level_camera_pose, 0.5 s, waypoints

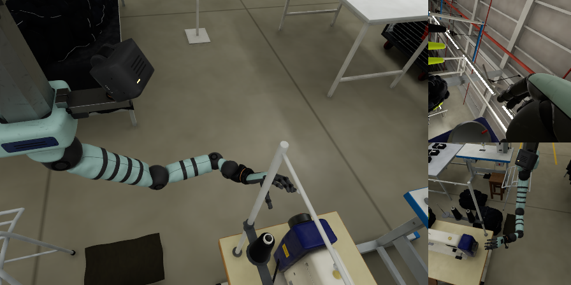R 287 860 425, 48 10 -87, 54 -82 20, 96, tips 15 -10 124, 26 103 125, 5 104 125, -16 103 122, -39 100 104. Base. Camera 1839, 4 79 61, 100 -5 0
R572715356548510413554418520096t500500500i500500500m500500500r500500500l500500500 B500500500

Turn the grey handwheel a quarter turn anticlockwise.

R584716339548510413554418520085t500508501i500492500m500493500r500494500l502494502
